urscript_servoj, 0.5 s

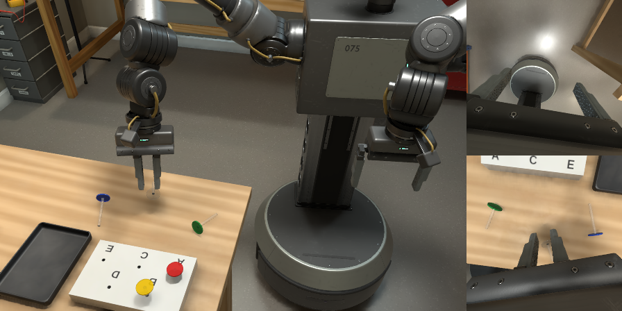R joints -18 134 -1 115 -37 17 -56, 475 -498 78, 29 1 -96, 21 -98 5, 22. L joints 138 -7 -124 100 -42 41 -161, 457 -15 107, 0 0 -100, 0 -100 0, 110. Torso joints 533. Camera 1035 -266 654, -75 -7 -65, -9 100 0
servoj([-0.3066, 2.3386, -0.0155, 2.0004, -0.6472, 0.2924, -0.9706]) # right
rq_move(204) # right
servoj([2.4151, -0.1136, -2.1710, 1.7427, -0.7250, 0.7158, -2.8020]) # left
rq_move(0) # left
set_torso([0.533])

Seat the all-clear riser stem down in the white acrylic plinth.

servoj([-0.4318, 2.3768, 0.0496, 1.9166, -0.8641, 0.5174, -1.0972]) # right
servoj([2.4160, -0.1124, -2.1696, 1.7463, -0.7249, 0.7134, -2.7996]) # left
